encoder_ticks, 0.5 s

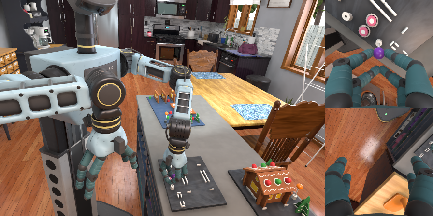R joints -14 101 30 135 -72 93 160, 332 -291 290, 0 0 -100, 36 93 0, 112, tips 19 -66 131, 19 66 131, -19 66 131, -19 -66 131. L joints 84 8 -105 85 -93 73 59, 430 -37 85, -3 -3 -100, 95 -30 -2, 16, tips 19 16 130, 19 -16 130, -19 -4 129, -19 7 129. Torso joints 781. Base. Camera 557 -601 653, -29 86 -43, 93 35 8
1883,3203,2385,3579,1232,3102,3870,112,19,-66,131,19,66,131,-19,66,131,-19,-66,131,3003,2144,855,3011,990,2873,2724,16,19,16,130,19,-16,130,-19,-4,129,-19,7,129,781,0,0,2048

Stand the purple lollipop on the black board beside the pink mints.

1884,3202,2385,3579,1232,3102,3871,112,19,-66,131,19,66,131,-19,66,131,-19,-66,131,3004,2145,856,3012,991,2873,2724,30,19,24,130,19,-24,131,-19,-16,130,-19,18,130,781,0,0,2048
